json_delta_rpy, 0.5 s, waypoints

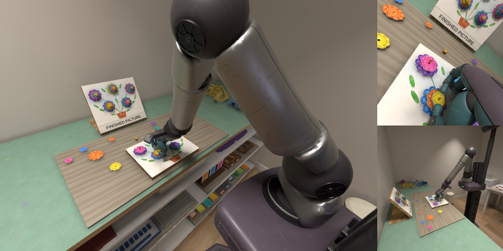R 495 169 41, 0 0 -100, 99 17 0, 12, tips 18 28 107, 18 65 108, 6 45 63, -10 43 56, -22 42 51. Base. Camera -3 366 542, 69 -47 -56, -51 -86 9

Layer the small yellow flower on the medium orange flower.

{"arm": {"position": {"x": 16.0, "y": 11.3, "z": 24.3}, "grip": 0.23, "thumb": {"thumb_x": -1.1, "thumb_y": -6.6, "thumb_z": -0.4}, "index": {"index_x": -1.0, "index_y": 7.9, "index_z": -1.0}, "middle": {"middle_x": 0.0, "middle_y": -1.0, "middle_z": 7.0}, "ring": {"ring_x": 0.0, "ring_y": -4.0, "ring_z": 3.0}, "little": {"little_x": 1.0, "little_y": -3.0, "little_z": 3.0}}, "base": {"forward": -0.1, "left": -0.2, "turn_left": 0.0}}
